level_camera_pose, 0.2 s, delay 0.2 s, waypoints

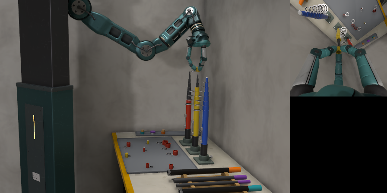R 239 151 1651, 0 100 0, -42 0 91, 10, tips 0 -13 152, 12 7 152, -12 7 152. Base. Camera 548, 0 17 99, 100 -1 0
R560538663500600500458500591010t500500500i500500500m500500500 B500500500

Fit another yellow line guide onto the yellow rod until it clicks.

R560539663500600500459500591000t500509496i489493494m511493494
